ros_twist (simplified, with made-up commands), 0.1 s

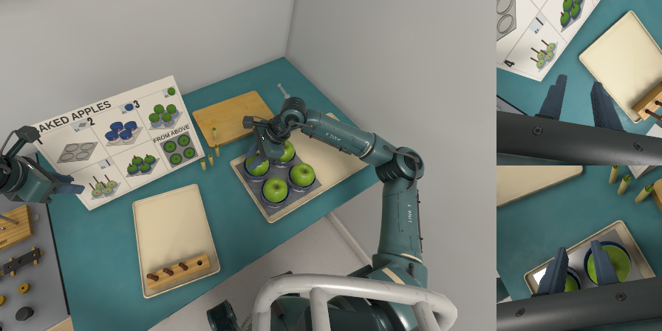R 508 -115 149, 7 47 -88, 99 -17 -1, 31. L 550 331 249, 21 -31 -93, -84 -55 0, 32. Base. Camera 161 54 774, 46 -21 -86, -39 -92 2

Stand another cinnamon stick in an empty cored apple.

right_twist: {linear: {x: -0.151, y: 0.200, z: 0.017}, angular: {x: 0.00, y: 0.00, z: 0.00}}
right_gripper: {position: 0.031}
left_twist: {linear: {x: 0.000, y: 0.000, z: 0.000}, angular: {x: 0.00, y: 0.00, z: 0.00}}
left_gripper: {position: 0.032}
cmd_vel: {linear: {x: 0.000, y: 0.000}, angular: {z: 0.00}}
